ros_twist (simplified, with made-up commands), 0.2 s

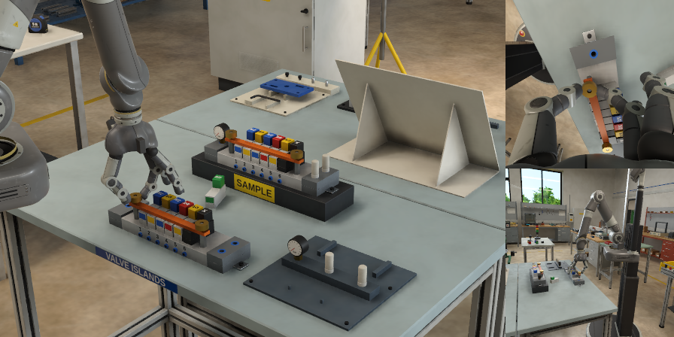R 386 104 96, 0 0 -100, 100 9 0, 22, tips 0 -24 175, 30 96 176, 0 21 177, -30 95 176. Base. Camera -142 -1549 938, 41 81 -42, 89 -46 -2

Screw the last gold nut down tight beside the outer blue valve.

twist: {linear: {x: -0.005, y: 0.000, z: 0.014}, angular: {x: -0.01, y: 0.04, z: 0.58}}
gripper: {position: 0.022}
thumb: {thumb_x: 0.000, thumb_y: -0.066, thumb_z: 0.021}
index: {index_x: 0.000, index_y: 0.005, index_z: 0.001}
middle: {middle_x: 0.000, middle_y: 0.096, middle_z: 0.036}
ring: {ring_x: 0.000, ring_y: 0.008, ring_z: -0.002}
cmd_vel: {linear: {x: 0.000, y: 0.000}, angular: {z: 0.00}}
